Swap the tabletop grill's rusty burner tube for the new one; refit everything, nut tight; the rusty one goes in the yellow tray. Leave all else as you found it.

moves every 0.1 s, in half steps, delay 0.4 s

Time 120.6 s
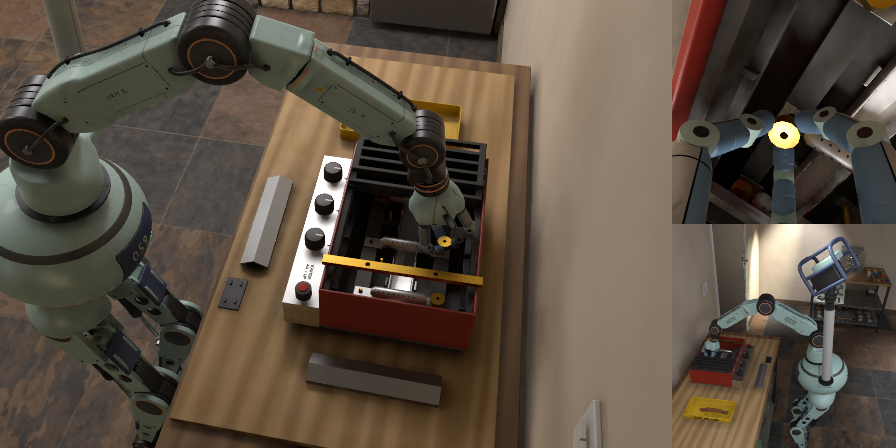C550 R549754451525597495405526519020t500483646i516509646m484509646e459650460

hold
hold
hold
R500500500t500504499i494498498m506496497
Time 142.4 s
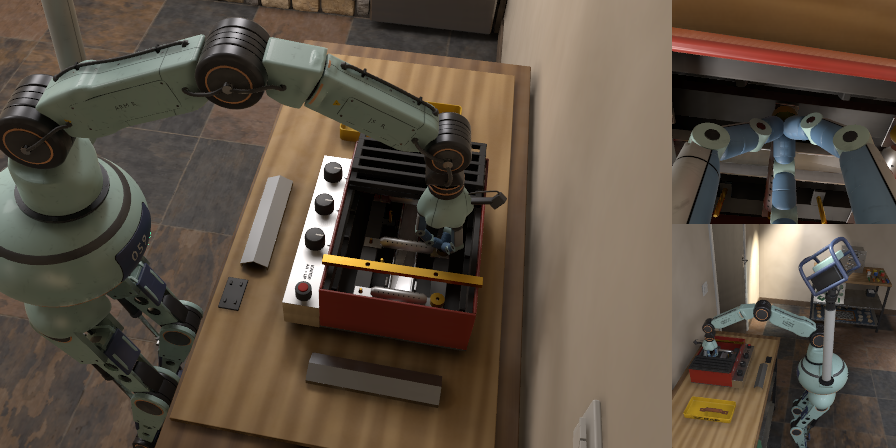C550 R549754451509600499437505422000t500491644i507504644m494504644e464660459

R502522499501518502500
hold
hold
R502512499i499501501m500500501
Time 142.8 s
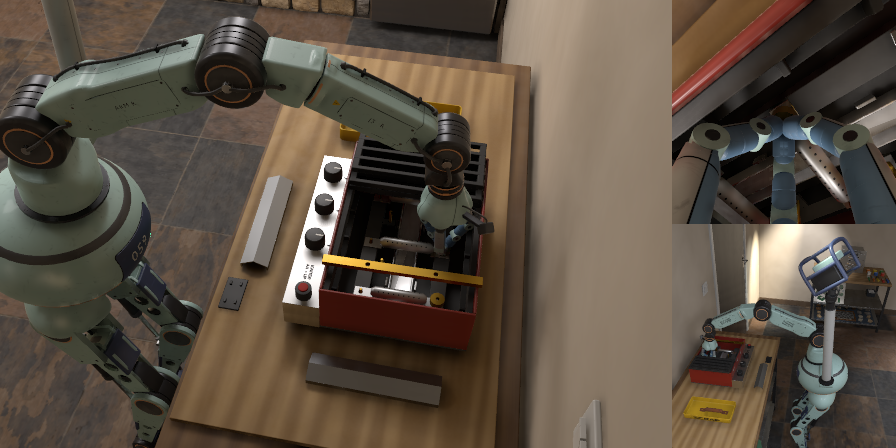C550 R549754451509600499401509487000t500491644i507503644m494504644e464660459

R502500499501498502500t500498501i502502502m498501502
R502494499498478501500t500496502i504503503m496503503
R499492498496450501500i505503502m495503502
R500492500493420500500
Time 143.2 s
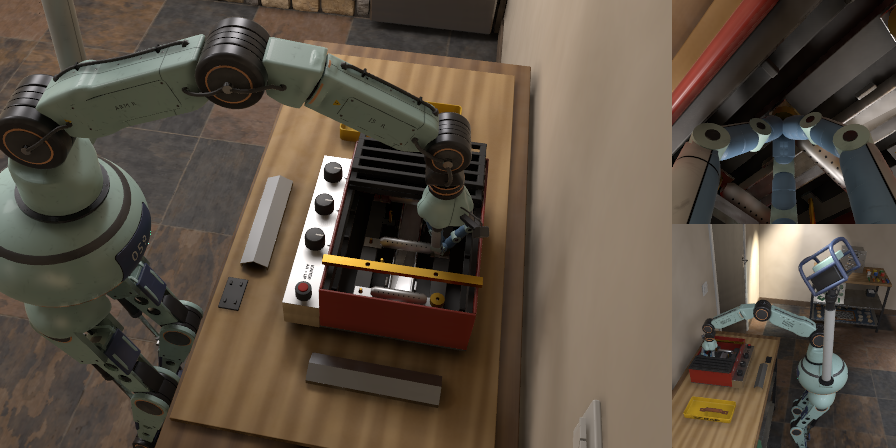C550 R549754451509600499401509490000t500491644i507503644m494504644e464660459

R500498500491398501500t500500501i499500500m500499500
R500500500489388502500t500503499i495497498m505497498
R500502500489386502500t500503500i498499500m502499500
R500502500491388501500t500504498i497498498m503499498
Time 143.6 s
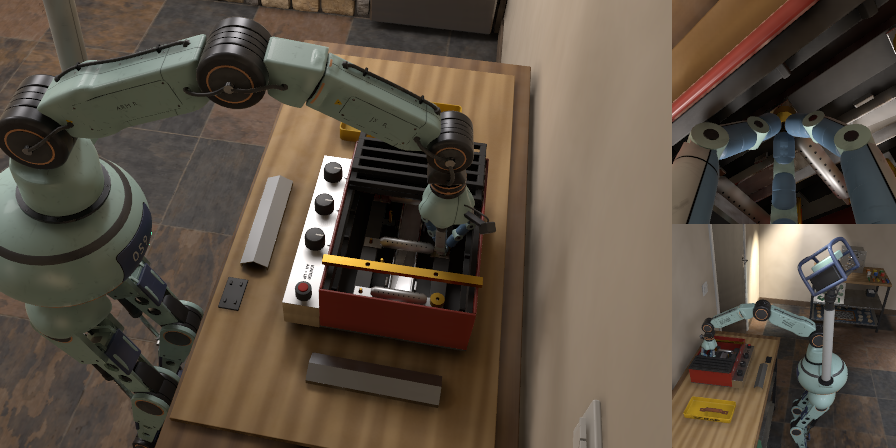C550 R549753451508600499404508472007t500488646i510505646m490506646e463659459

R498502501492386503500t500499500i501501501m498501501
R498500501491388504500t500499500m499500501
R500500500489386502500t500499501
R500502500491386501500m500500501
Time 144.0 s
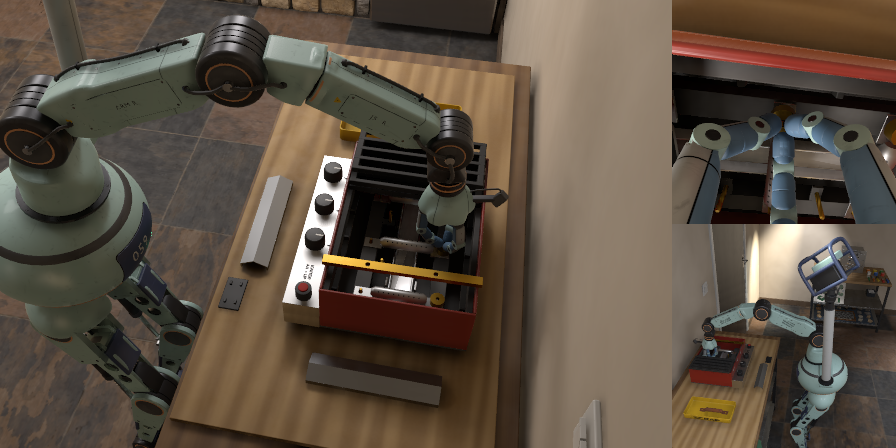C550 R549753451509600498454503411003t500489646i508504646m492504645e463659459

R500502500491386501500
R499500498491388501500
R500500500489386502500
R500502500489386502500
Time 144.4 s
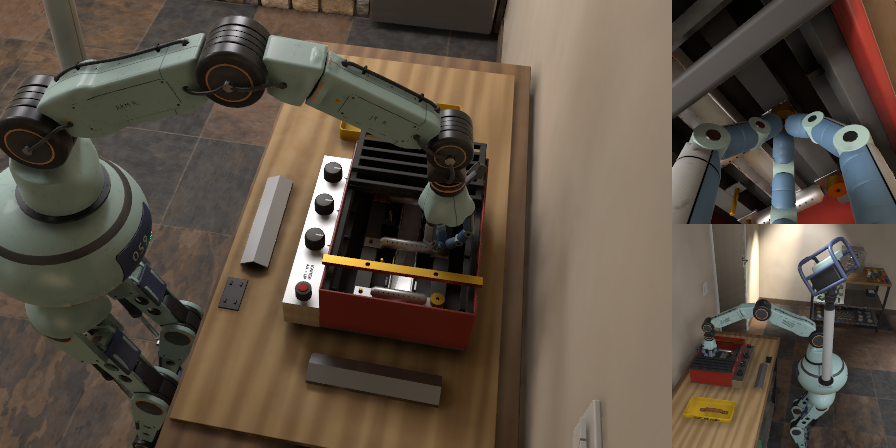C550 R549753451509600499547495412005t500489646i509505646m491505646e463659459

R500502500489386502500
R500500500489386502500
R500500500489386502500
R500500500491386504500
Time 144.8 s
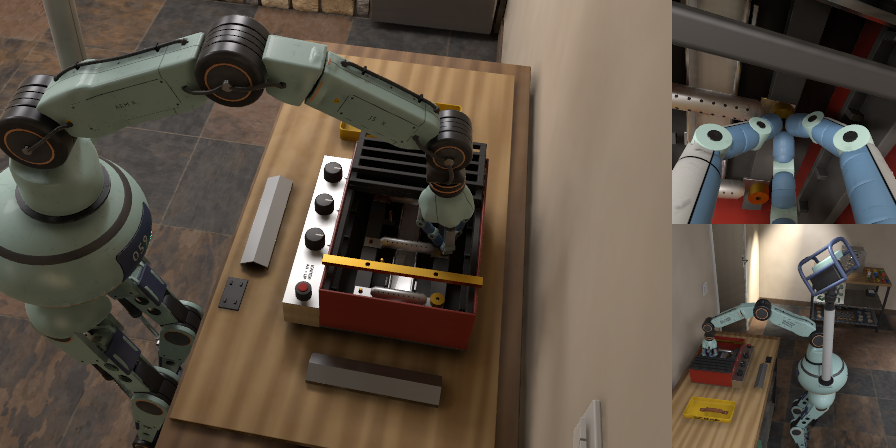C550 R549753451509600499597491477005t500490647i509505646m491505647e463659459

R500502500491388504500
R500502500491386501500
R498500501491388501500
R500500500491388501500
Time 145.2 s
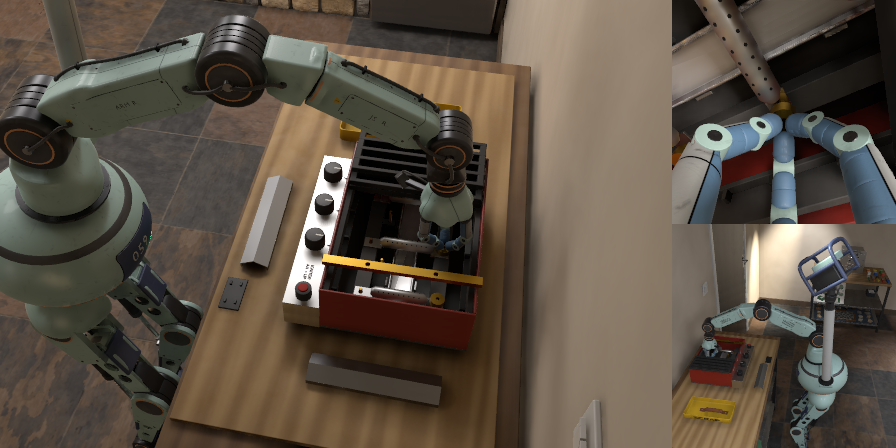C550 R549753451509600499581494559005t500490647i509505646m491505647e463659459

R500500500489388502500
R500500500489386502500
R500500500491384501500
R500502500491386501500
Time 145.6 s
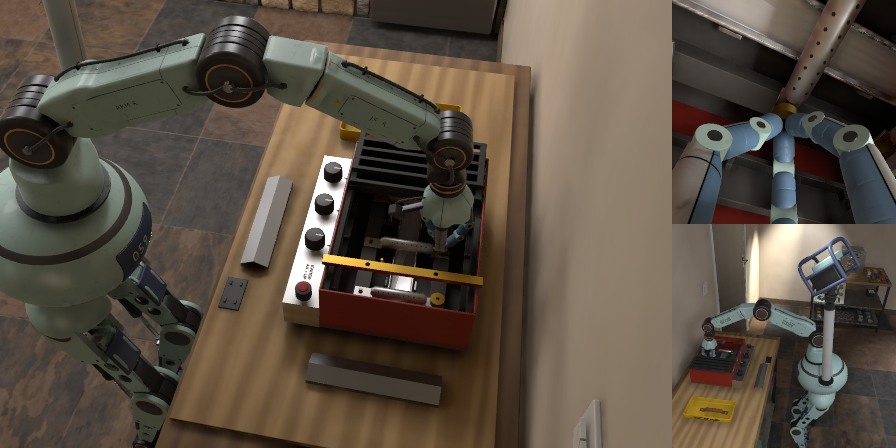C550 R549753451509600499519499598005t500490647i509505646m491505647e463659459

R500502500491392501500
R500510500493420500500
R500518500496452501500
R500526500498480501500
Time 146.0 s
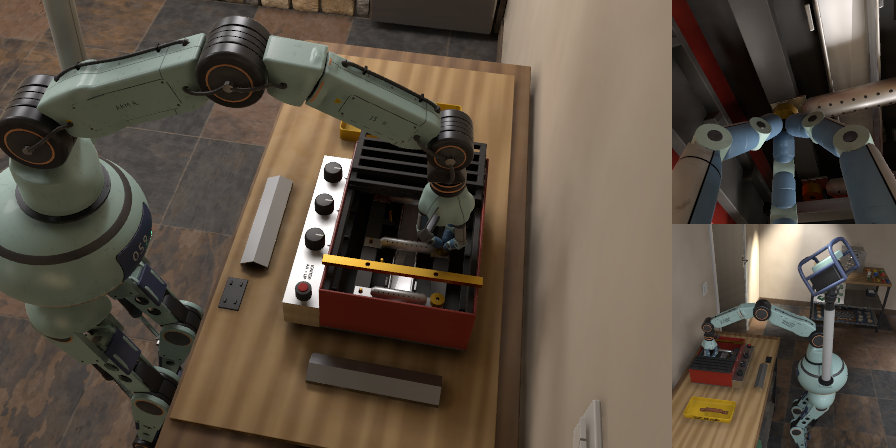C550 R549753451508600499439506579005t500490647i509505646m491505647e463659459

R499534498
R501536497m500502501
hold
Rt500503499i499500500m502501500
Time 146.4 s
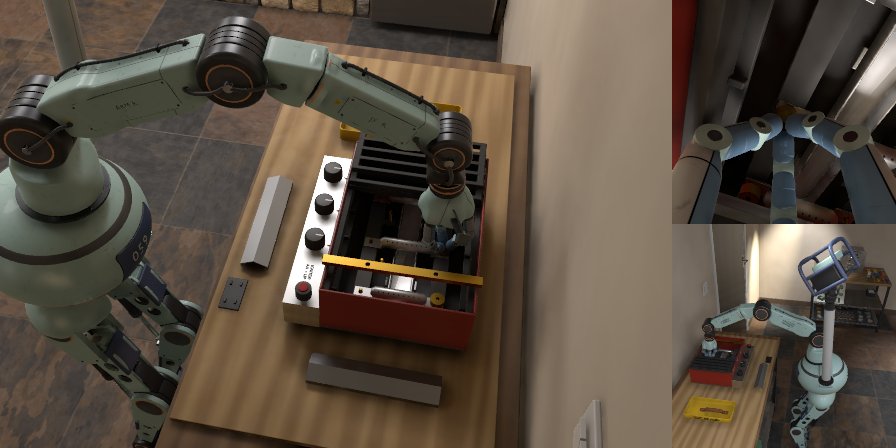C550 R549754451509600499404509528004t500490647i509505646m491504646e464660459

Ri498500499m503501499
R502534499499506503500
R499532498501534502500t500502499i499499500
R499532498507566503500
R499530498511590502500
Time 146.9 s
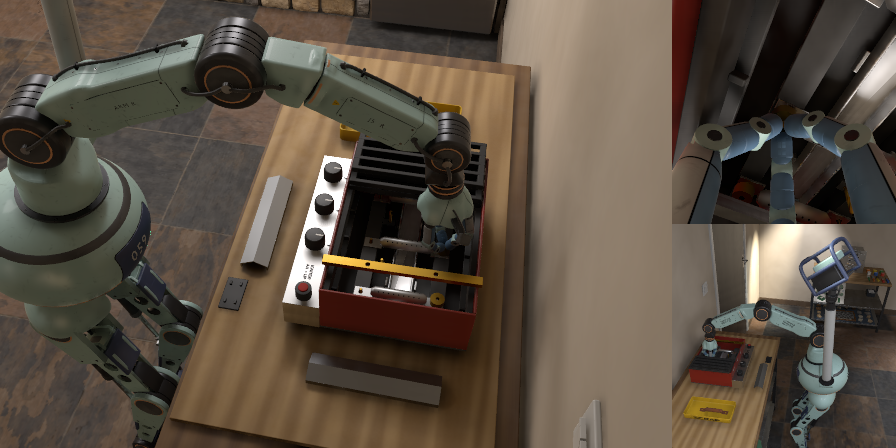C550 R549754451509600499404509527004t500490646i509504645m491503645e464660459

R497530499511604502500
R497530499511610502500
R498530501511610502500
R498530501511612502500
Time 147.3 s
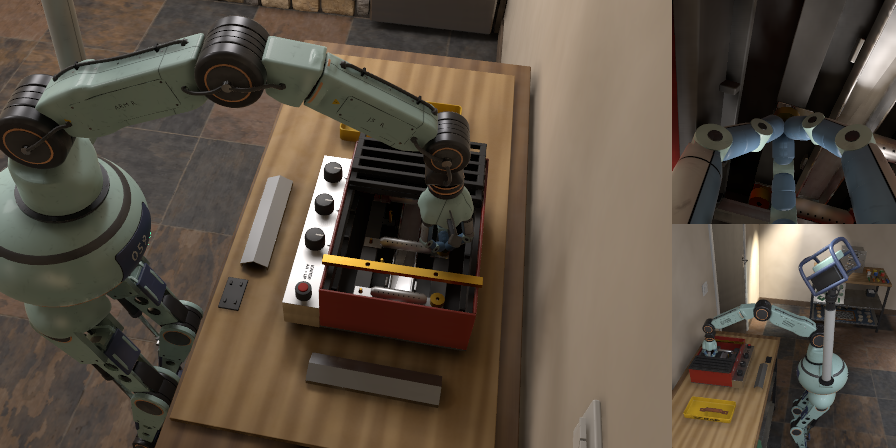C550 R550754451510599499413510549001t500491645i507505644m492504644e464660459

R497530502511610502500
R498530504510610501500
R499530503512612500500
R501530504512612500500
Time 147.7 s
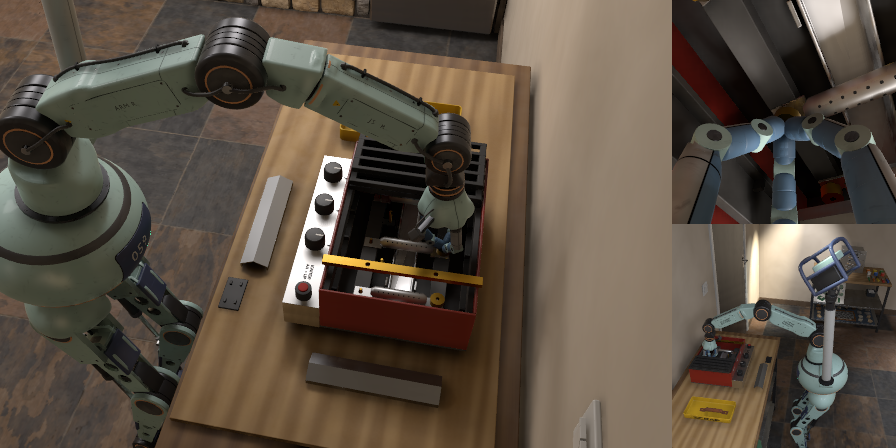C550 R550754450510600499484503599001t500492644i507505644m492505644e464660459

R501530504512612500500
R503530505512612500500
R503530505512612500500
R505530504511610498500
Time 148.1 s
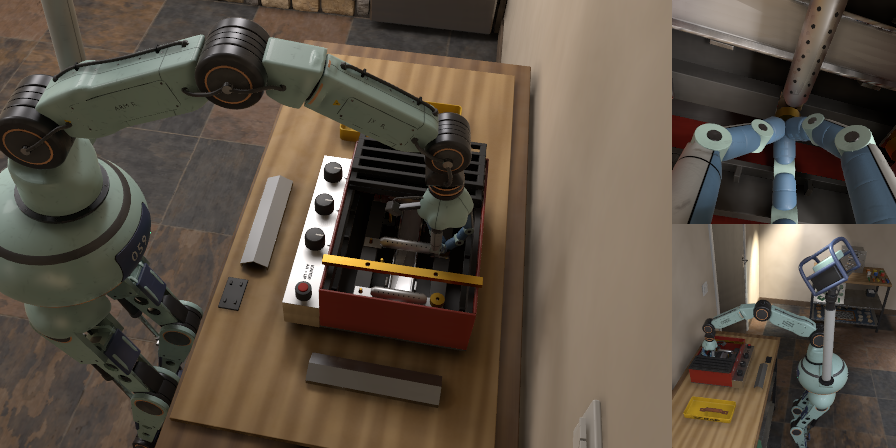C550 R549754450509600498552497585000t500493644i507505644m492505645e464660459

R505530504511610498500
R506530501511610498500
R506528501511612498500
R505528504511612498500
